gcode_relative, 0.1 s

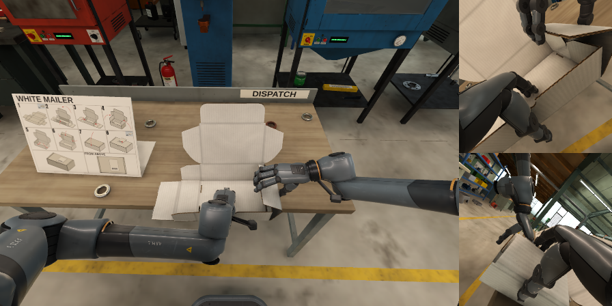R 451 -123 892, 0 54 -84, -1 84 54, 82, tips 16 -10 123, 27 88 125, 6 88 124, -16 89 121. L 408 2 818, -2 -3 -100, -100 8 2, 80, tips 17 2 124, 28 -94 127, 6 -95 122, -17 -91 121. Base. Head 0 50. Camera 123 1 1464, 65 0 -76, 0 -100 0

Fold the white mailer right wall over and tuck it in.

T1 G91 G1 X-0.2 Y1.0 Z0.3 A0.0 B0.0 C0.0 S96.0
T1 M100 (index) -0.2 1.2 -0.3
T1 M100 (middle) 0.0 2.2 0.0
T1 M100 (ring) -0.1 1.7 0.0
T2 G91 G1 X0.0 Y0.0 Z0.0 A0.0 B0.0 C0.0 S79.5
